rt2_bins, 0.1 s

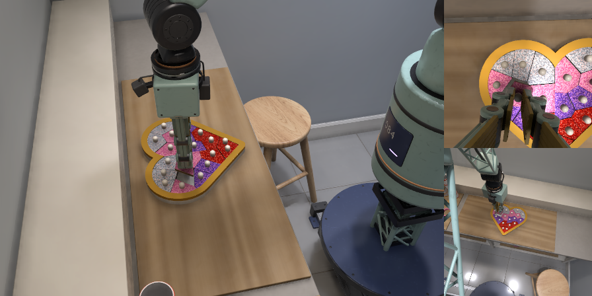R 707 57 87, 0 -1 -100, -17 -98 1, 12. Base. Camera 772 752 783, -15 -70 -70, -98 22 -1

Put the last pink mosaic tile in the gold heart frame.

0 128 128 127 128 128 128 255 128 128 128
